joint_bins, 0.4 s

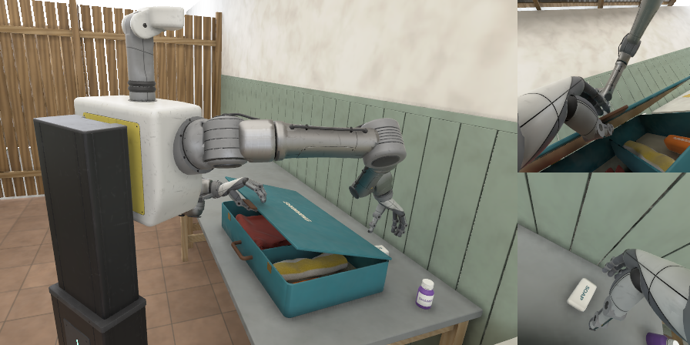R joints 75 65 -108 82 63 -45 97, 724 -484 122, -9 14 -99, 73 -66 -16, 95, tips 9 -5 134, 25 106 135, 7 107 136, -12 107 132. L joints 20 31 -66 119 -36 -10 75, 413 -124 230, 23 -80 -56, -35 47 -81, 26, tips 15 -30 134, 25 -72 135, 7 -72 135, -11 -72 132. Torso joints 792. Base. Camera -488 -707 685, 80 52 -30, 56 -83 5

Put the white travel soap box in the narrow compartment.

119 112 129 112 121 130 138 234 128 128 128 128 128 128 128 128 128 128 128 128 128 128 128 129 128 127 128 60 128 128 128 128 128 128 128 128 128 128 128 128 128 128 128 128
